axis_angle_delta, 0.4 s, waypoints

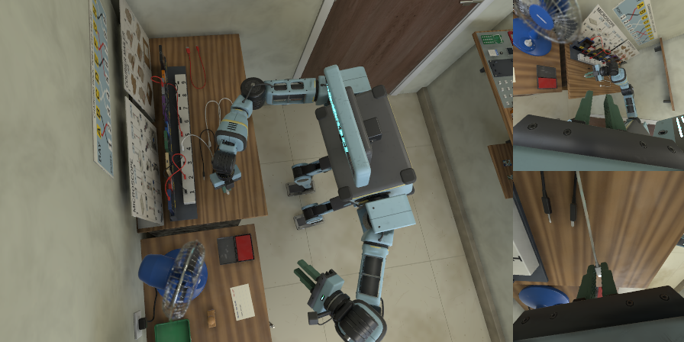R 560 -8 56, -2 25 -97, -97 -23 -4, 11. L 430 344 430, 39 -75 -53, -35 -66 67, 22. Base. Camera 669 304 1436, -17 -25 -95, -97 22 11

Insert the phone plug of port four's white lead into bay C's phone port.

right position: 3.8 -3.2 6.9; rotation: -0.40 -0.77 0.49 29.3; gripper: 0.0
left position: 0.0 0.0 0.0
